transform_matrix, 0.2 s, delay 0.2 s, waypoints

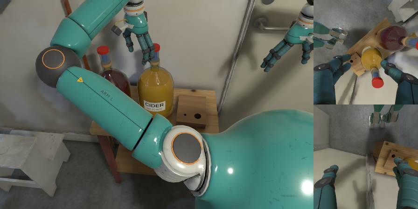R 372 -233 381, 0 0 -100, 0 100 0, 126, tips 0 -75 146, 12 74 147, -12 74 147. L 482 263 424, 0 -1 -100, 87 50 0, 69, tips 0 44 145, 12 -43 147, -12 -43 147. Base. Camera -145 315 867, 65 -11 -75, -19 -98 -2
right matrix: -1.000 0.001 0.001 0.372 0.001 1.000 0.001 -0.233 -0.001 0.001 -1.000 0.381; gripper: 0.126; thumb: 0.000 -0.075 0.146; index: 0.012 0.074 0.147; middle: -0.012 0.074 0.147
left matrix: -0.501 0.865 0.001 0.482 0.865 0.501 -0.005 0.263 -0.005 -0.002 -1.000 0.424; gripper: 0.069; thumb: 0.000 0.044 0.145; index: 0.012 -0.043 0.147; middle: -0.012 -0.043 0.147
base: 0.000 0.000 0.000

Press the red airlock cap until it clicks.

done
